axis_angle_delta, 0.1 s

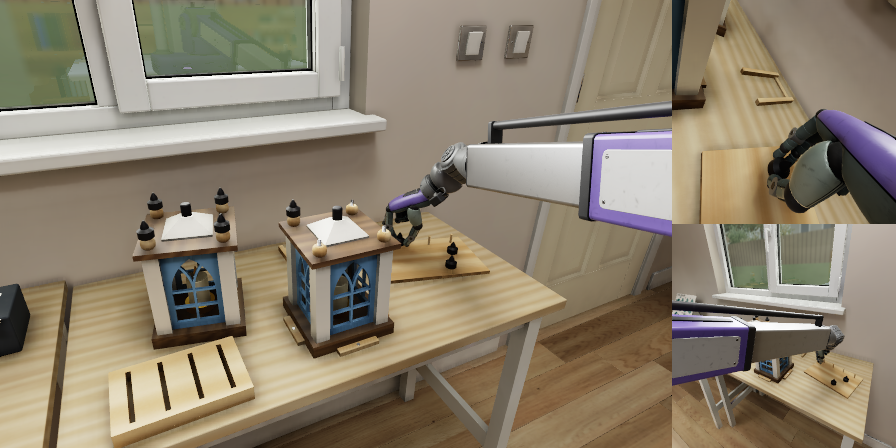R 844 -92 72, 1 0 -100, 80 60 0, 18, tips 15 32 122, 23 64 122, 6 65 123, -8 28 66, -17 31 57. Base. Camera 84 392 550, 82 -35 -44, -39 -92 1

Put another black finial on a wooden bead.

position: -1.1 2.7 4.6; rotation: -0.06 -0.03 1.00 8.7; gripper: 0.3; thumb: 0.2 1.4 -0.5; index: -0.1 -0.6 -0.1; middle: 0.0 -0.8 -0.3; ring: 0.0 0.0 -0.1; little: 0.0 0.0 0.1
base: 0.0 0.0 0.0
